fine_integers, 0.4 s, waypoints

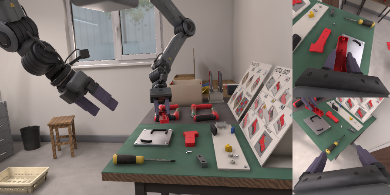R 205 -363 208, 43 56 -71, 90 -34 28, 94. L 215 31 94, 34 -62 -71, -88 -48 -1, 35. Base. Camera 638 -922 350, -46 87 -17, 89 45 -6
20521,-36261,20772,-21659,-16775,-10977,9400,21532,3072,9440,22270,-13283,9264,3504,0,0,0

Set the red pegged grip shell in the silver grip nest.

20514,-36259,20768,-21656,-16775,-10976,9400,20162,-1057,8627,18731,-16712,7688,2914,-7,11,0
